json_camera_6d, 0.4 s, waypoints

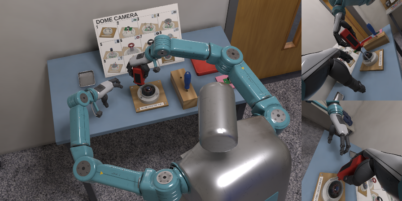R -51 -113 1666, 4 59 81, -95 -22 21, 36, tips 15 22 124, 23 73 125, 7 73 125. L -167 -22 1676, 26 30 92, -53 84 -12, 90, tips 15 6 125, 24 -99 126, 6 -100 125. Base. Camera 1487, -4 -59 -81
{"right": {"position": [-0.051, -0.113, 1.666], "rotation": [-0.295, 0.780, -0.551, -0.954, -0.216, 0.205], "gripper": 0.036, "thumb": [0.015, 0.022, 0.124], "index": [0.023, 0.073, 0.125], "middle": [0.007, 0.073, 0.125]}, "left": {"position": [-0.167, -0.022, 1.676], "rotation": [0.807, 0.459, -0.372, -0.533, 0.838, -0.122], "gripper": 0.090, "thumb": [0.015, 0.006, 0.125], "index": [0.024, -0.099, 0.126], "middle": [0.006, -0.100, 0.125]}, "base": [0.000, 0.000, 0.000]}

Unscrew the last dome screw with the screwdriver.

{"right": {"position": [-0.051, -0.105, 1.676], "rotation": [-0.295, 0.780, -0.551, -0.954, -0.216, 0.205], "gripper": 0.021, "thumb": [0.017, 0.049, 0.117], "index": [0.022, 0.058, 0.122], "middle": [0.006, 0.060, 0.121]}, "left": {"position": [-0.167, -0.022, 1.676], "rotation": [0.807, 0.459, -0.372, -0.533, 0.837, -0.122], "gripper": 0.090, "thumb": [0.015, 0.005, 0.124], "index": [0.024, -0.099, 0.125], "middle": [0.006, -0.100, 0.126]}, "base": [0.000, 0.000, 0.000]}
